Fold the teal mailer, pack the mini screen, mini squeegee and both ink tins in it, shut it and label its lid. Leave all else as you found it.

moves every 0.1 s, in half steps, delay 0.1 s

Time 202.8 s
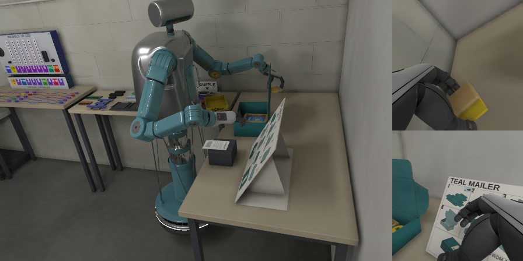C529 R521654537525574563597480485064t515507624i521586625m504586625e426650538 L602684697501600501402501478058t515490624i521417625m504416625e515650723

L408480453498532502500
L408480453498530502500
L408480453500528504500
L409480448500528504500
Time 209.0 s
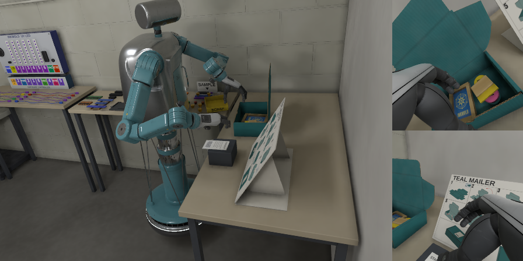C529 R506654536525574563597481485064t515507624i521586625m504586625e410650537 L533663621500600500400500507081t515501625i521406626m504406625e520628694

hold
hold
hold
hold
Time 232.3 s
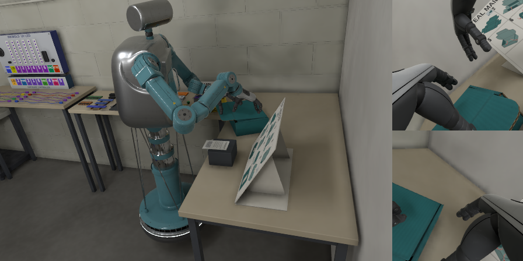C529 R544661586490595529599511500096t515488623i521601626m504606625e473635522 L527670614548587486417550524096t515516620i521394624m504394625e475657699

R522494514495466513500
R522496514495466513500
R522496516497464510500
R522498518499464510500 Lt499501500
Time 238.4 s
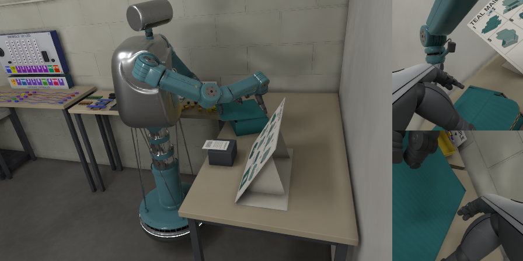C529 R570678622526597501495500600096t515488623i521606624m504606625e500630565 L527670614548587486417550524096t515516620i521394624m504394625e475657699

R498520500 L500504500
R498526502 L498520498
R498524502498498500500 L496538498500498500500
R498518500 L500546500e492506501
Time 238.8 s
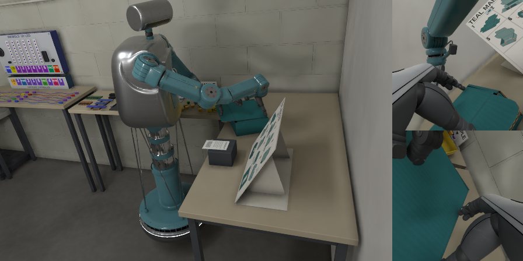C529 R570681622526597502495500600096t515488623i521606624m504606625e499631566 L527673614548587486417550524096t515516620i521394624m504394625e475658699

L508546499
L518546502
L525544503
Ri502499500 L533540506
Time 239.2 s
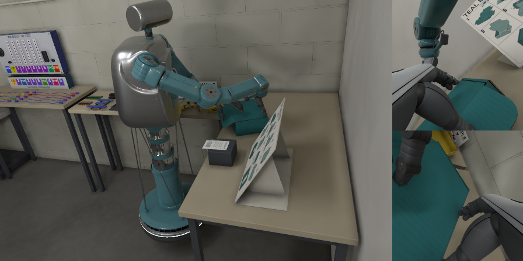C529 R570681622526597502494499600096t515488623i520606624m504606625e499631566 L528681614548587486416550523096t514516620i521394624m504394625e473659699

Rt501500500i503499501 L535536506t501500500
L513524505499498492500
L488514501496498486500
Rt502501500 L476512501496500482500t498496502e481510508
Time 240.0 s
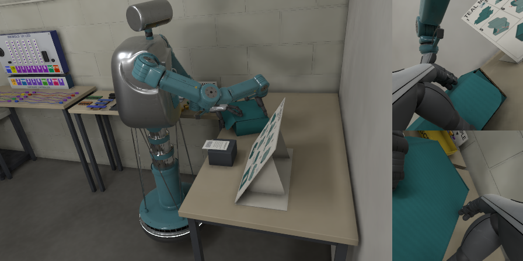C529 R570681622526596502494499600096t514487622i520607623m504606625e499631566 L528689614559579484424561521096t516519619i521394624m504393625e469661700

Rt504504501i504496502 L517476504500500502500
Rt504505502i504495502 L522462501503500508500t497496502
Rt505505501 L524458501503500510500
Ri504495501 L526458501503500510500t496494501
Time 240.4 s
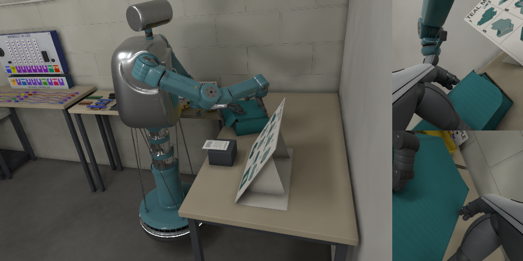C529 R570681622526596502495499600096t514488622i520607624m504606625e500631566 L530685614557580484422559521096t516521619i521394624m504394625e470660700

Rt505505501i505494501 L527460503505500509500t495494501
Ri504493502 L529460505505502509500e532480498
Rt506505502i504491503 L531462504503502510500t495496502e534478498
Ri504488504 L535468506503500510500t495496502e532478496
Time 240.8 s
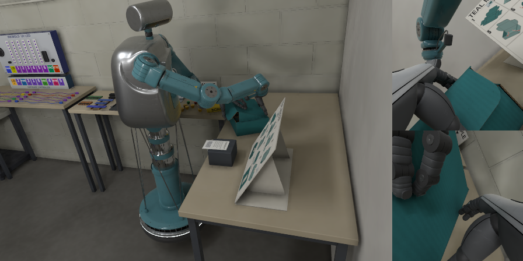C529 R571681622527596502495500600096t514488622i521608623m504606625e500630566 L534677615551585486418553523096t515518620i521394624m504394625e475658699

Ri504487504 L541476505503500510500e532480494
Rt507505501i504485504 L549486504503500512500t496495501
Rt507504501i504484504 L549496504504500514500t497495501
Ri504484504 L535498504t498495501
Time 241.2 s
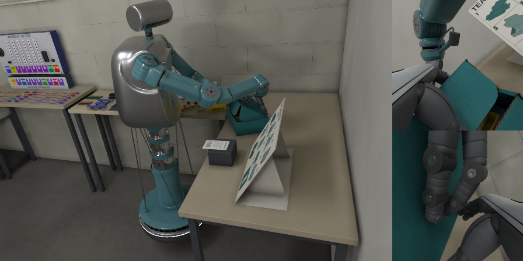C529 R571680623527596503494499600096t514488622i521605624m504606625e500630566 L541673615543589488414545523096t513515621i521394624m504394625e481654698

Rt508504501 Lt498494502
L506498499500502500500t499493502
Rt508504501i505486503 L504498500t500492503
hold
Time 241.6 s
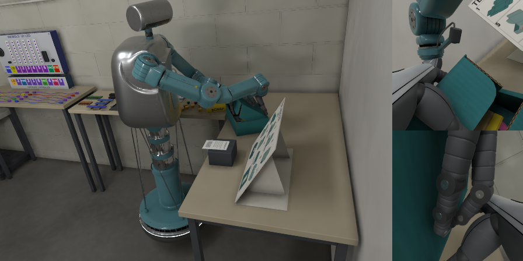C529 R571680623527596503494499600096t514488622i521602625m504606625e500630566 L544673615541591488413542524096t513512622i521394624m504394625e483652697

Rt508504501 Lt501493502
hold
Rt508504501 Lt501494501
Lt501496501
hold
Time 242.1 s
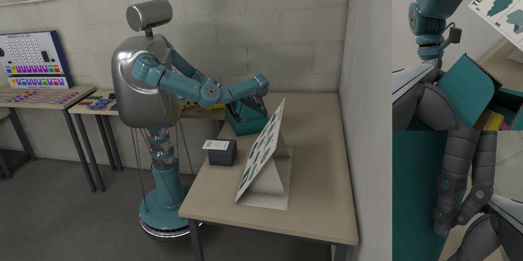C529 R571680623527596503494499600096t515489622i522601625m504606625e500630566 L544673616541591488413542524096t514508624i521394624m504394625e483652697

Rt509503501i503489502 Lt501497501
Lt501497501
hold
Lt500498501
Ri502492502
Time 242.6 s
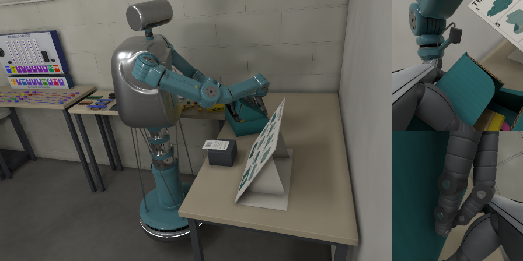C529 R571680623527596502494499600096t515489622i522598626m504606625e500630566 L544673616541591488413542524096t516508624i521394624m504394625e483652697

hold
Rt508503500 Lt500497500
Ri501492501
Rt509502500i501493501 Lt500498500
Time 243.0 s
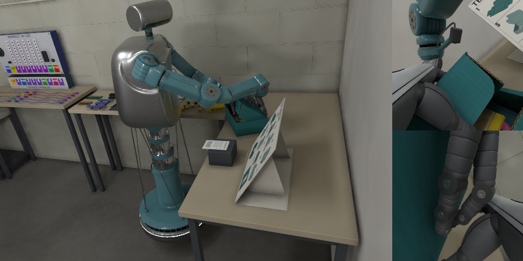C529 R571680623527596502494499600096t516489623i522598626m504606625e500630566 L544673616541591488413542524096t516509624i521394624m504394625e483652697

Rt509502500 Lt499499500
Rt507502500
Rt506502500
Rt504502500
Rt503503500i501493501 Lt499498500
Rt503503501
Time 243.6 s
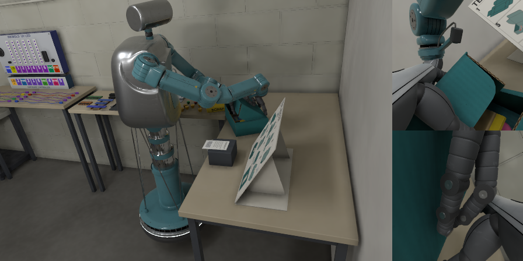C529 R570680623527596502493499600096t516490622i521598626m504606625e500630566 L544673616541591488413542524096t516510623i521394624m504394625e483652697

Ri501493501
Rt504503501 Lt498498500
Rt506503501i501493502 Lt498498500
Rt505503501i501492502
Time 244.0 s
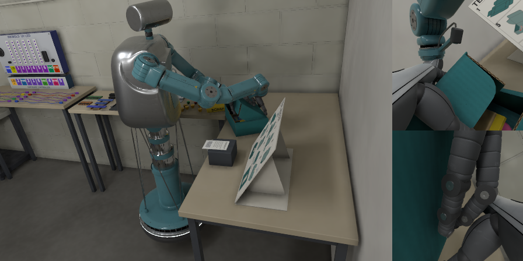C529 R570681623526596503494499600096t514490622i521597626m504606625e500630566 L544673616541591488413543524096t516509623i521394624m504394625e483652697

Lt498498500
Ri501493501
Ri501494501
Rt505502500
Ri501494501 Lt498498501
Rt505501500i501494501
Rt505501500i502494501
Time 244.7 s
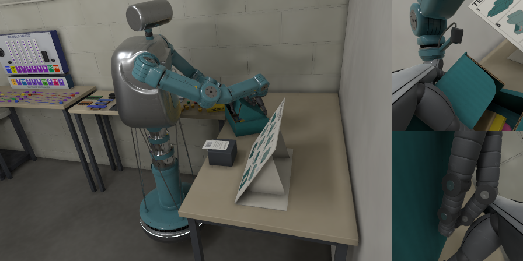C529 R570681623526596503493499600096t514491622i521598626m504606625e500630566 L544673616541591489413542524096t516509623i521394624m504394625e483652697

hold
Ri502495501
Lt498498500
L504506500503498506500
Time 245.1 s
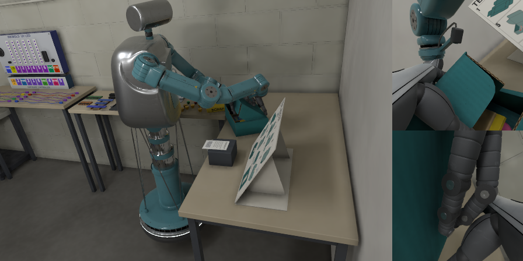C529 R570681623526596503494499600096t514491622i521598626m504606625e500630566 L544673616541591489413542524096t515509623i521394624m504394625e483652697

Ri501494501 L504514496506496517500
L501520492507496527500
L497518492508498531500
L485514494508500531500t500499500
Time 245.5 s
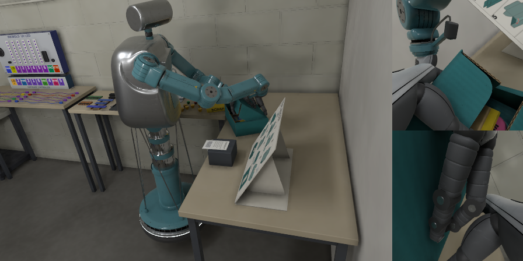C529 R570681623526596503494499600096t514491622i521598626m504606625e500630566 L543676615528596493407529523096t514508623i521391623m504393625e485651694

L473510493507502527500i501504501
Ri502493501 L463508492507502523500i501505502e506494485
L459504493506500517500t500498501i501505502
Ri502493502 L457504491504500516500t501503501m501502501
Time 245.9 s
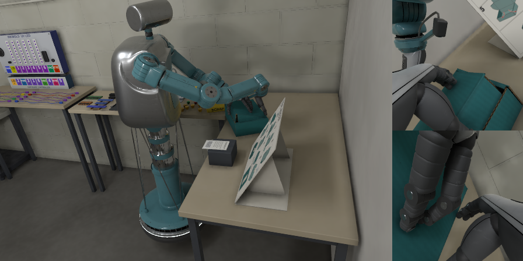C529 R570681623526596503494499600096t515491622i521598626m504606625e500630566 L537677614511599498404511524096t514507623i521393624m504392625e486650690

Ri501491502 L455506491504500514500t501505500m501503501
Ri501492502 L455508493503500510500i501503501
L453508494501500510500
Ri502493501 L461512495501500508500i500501500m500503500
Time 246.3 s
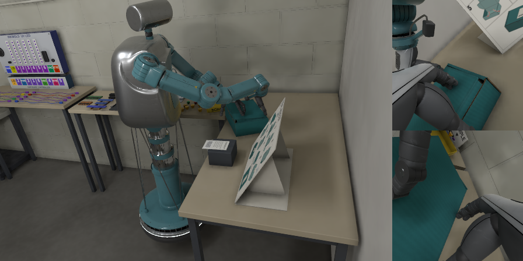C529 R570681623526596503494499600096t516491622i521597626m504606625e499631566 L528678612504600500403504524096t515512623i522396625m504393625e484651687

Ri502494501 L481516496i500498499
L496522498i499497499
Ri502495501 L500522500
L500518500
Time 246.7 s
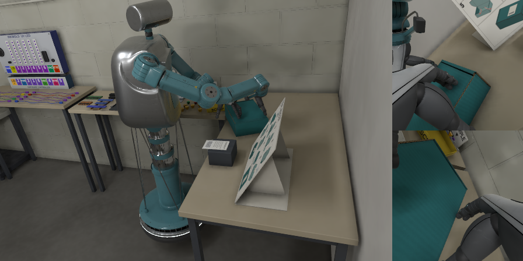C529 R570681623526596503494498600096t517491622i521597626m504606625e499631566 L522681611501600500403501524096t515512623i521395624m504394625e482653686

L500512500
R500520496
hold
Ri502495501
Lm501502502
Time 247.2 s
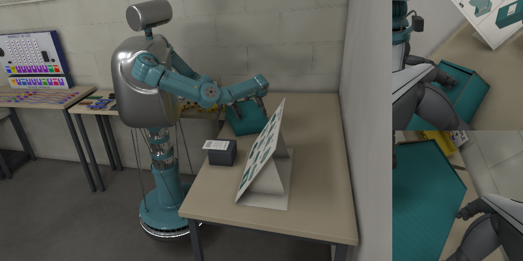C529 R570681623526596503494499600096t517491622i521597626m504606625e499630566 L522682611503600500403503524096t515512623i521394624m504394625e481654687

hold
hold
Ri502496501
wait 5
Ri502497501
hold
Ri502497500
Ri502498500
Lm502502501
hold
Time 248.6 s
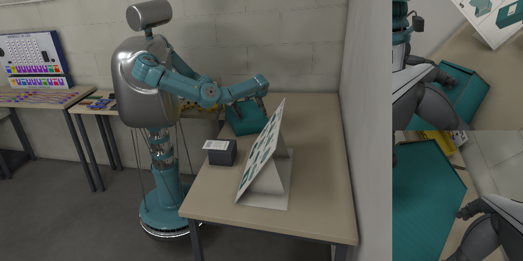C529 R570681623526596503494499600096t517491622i521598626m504606625e500630566 L522682611503600500403503524096t515512623i521394624m504394625e481654687

hold
hold
Ri502497501
hold
Ri502496501
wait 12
Ri503496501 Lm501501501
hold
hold
hold
Ri502496501
hold
hold
hold
hold
Ri502497500
hold
hold
Ri501495501
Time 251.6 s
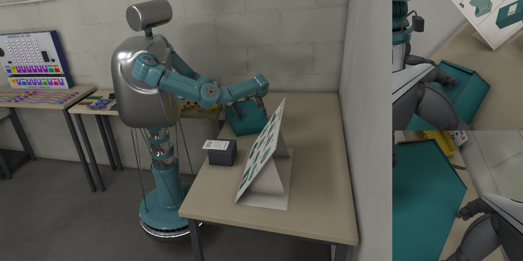C529 R570681623526596503494499600096t517491622i521598626m504606625e500630566 L522682611503600500403503524096t515512623i521394624m504394625e481654687

Ri501496501
Ri501495502
Ri502494502
hold
Ri502494501
Ri502495501
hold
Ri502496501
hold
hold
Ri502497500
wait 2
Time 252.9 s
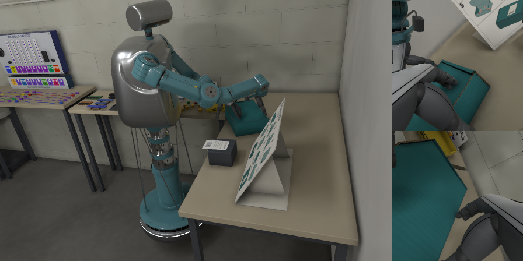C529 R570681623526596503494499600096t517491622i521598626m504606625e500630566 L522682611503600500403503524096t515512623i521394624m504394625e481654687

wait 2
Ri502495501
hold
Ri502494502
hold
Ri501493502
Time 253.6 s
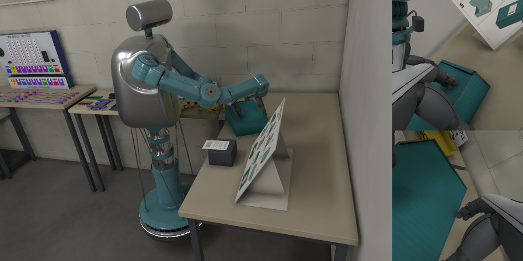C529 R570681623526596503494499600096t517491622i521598626m504606625e500630566 L522682611503600500403503524096t515512623i521394624m504394625e481654687

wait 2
Ri502495501
R497496494498502500500t499514503i501495500m500495500e500498484 L502494502501506506500
R493454489500504500500t498519502i501492499m500489500 L501462506501512506500
R481426476508512499500i500493499m500488500 L499448512498520504500m500501500e525480521
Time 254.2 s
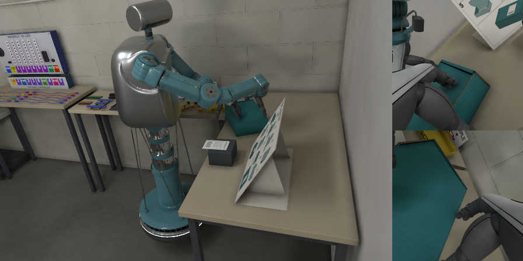C529 R570680622526597503494499600091t517494623i521595627m504605625e499631565 L522681612502600500403502525096t515512623i521394624m505393626e482653687

R461432460516520498500t499509500i500494499m500488500 L494466519498530502500
R449458446524526499500t500508500i500491499m500488500 L494490521498536500500m499499499
R447472442526528499500t500507500i500490500m500488500 L494502521498538500500
R445480442526528497500t500508500i500489500m500488500 L494504521498536500500
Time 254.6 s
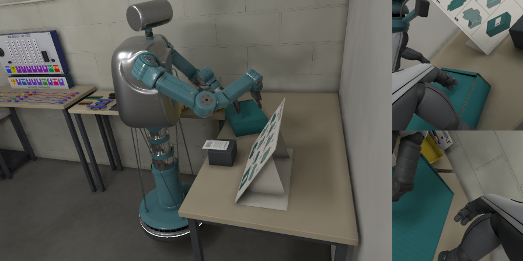C529 R564668617528596508505491599064t515510625i521587626m504591625e493635548 L521674614501600499409501541096t515512623i521394624m505395626e485651694

R445482442526528497500t500508500i500488500m500488500 L495504523498536500500
R445486442528528499500t500508500i500494500m500488500 L495504523498536500500
R447488444528528499500t500502500i500495500m500495500 L494506521498536500500
R447488444526528497500t500503500m500495500 L492506521498536500500
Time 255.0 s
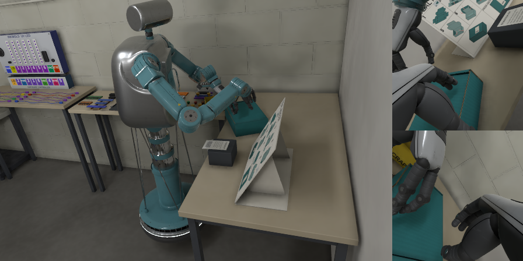C529 R552663603533592521527469591037t515521625i521571626m504574625e475641530 L520675620500600498426502567096t515512623i521394624m504394625e485649705

R445488444526528497500t500503499i500496499m500498499 L493504523498538500500
R445490444526528497500t501512497i499491498m500495499 L493506523498538500500
R447490444526528497500t500501500i500499500m500499500 L494506521498536500500
R447488444526528497500i500503501 L494506521498536500500
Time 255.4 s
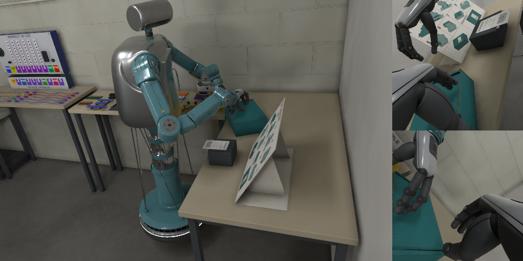C529 R540660591541586531544452576026t515526624i521566625m504569625e454642517 L518676624500600496447503585096t515512623i521394624m504394625e486645714

R445488444526526499500 L495506523498536500500
R445490446526526499500 L493506523498536500500
R445490446526528497500 L494506521498536500500
R445492444526528497500 L496518521498536500500
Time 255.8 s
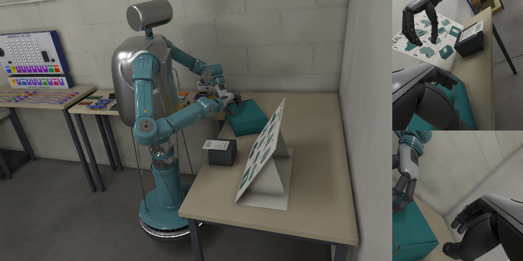C529 R529656580550578538556438554029t515525624i521569626m504569625e432637509 L517677629499600495472505596096t515512623i521394624m504394625e486641721

R445492444526528497500 L498532520498534500500
R445496446526530497500 L506544517498524500500
R445500444526530499500 L515550510
R447508444526528499500 L525544505500506500500
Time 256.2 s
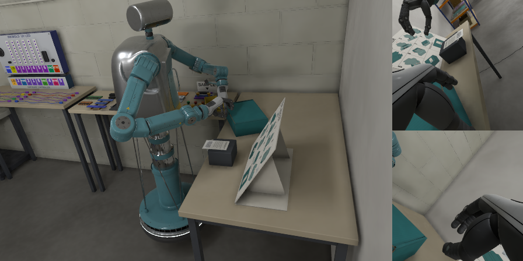C529 R517653568560569541563428528029t515525624i521569626m504569625e411629509 L517683633497600494494506600096t515512623i521394624m504394625e486640723

R447520444526528497500 L531526506500508500500
R456548453520524498500 L538510512500512498500
R472582471512514499500 L538502516500518498500
R489582489504506502500 L538502518500524500500t499500500
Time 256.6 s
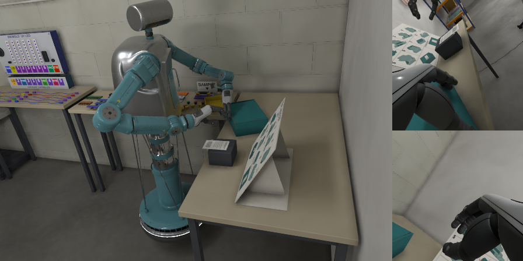C529 R507657557569560540565424503029t515525624i521569626m504569625e401617507 L523689635497600493501507600096t516512623i521394624m504394625e488640721

R498544496 L538502518500526500500
R498512500 L536500518500526500500
L536500518500524500500t498500500
R500502500500500500500 L520484514500520500500
